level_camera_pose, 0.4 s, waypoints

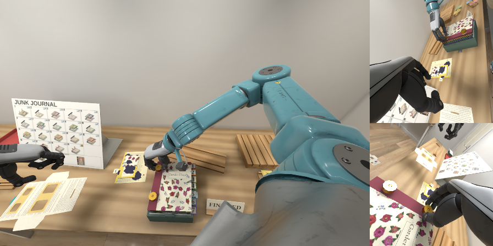R -98 441 268, 0 100 0, -98 0 18, 16, tips 15 31 124, 23 62 125, 6 62 124. L -398 356 193, 0 100 0, -73 0 -69, 20, tips 17 -22 106, 17 -71 108, 6 -43 74. Base. Head -43 40. Camera 559, 0 65 76, 100 0 0
R475610317500600500402500518016t500500500i500500500m500500500 L400589298500600500427500431020t500500500i500500500m500500500 B500500500 E500500

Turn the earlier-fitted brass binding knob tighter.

R475610317501600500403500525001t507528488i498489496m500486493
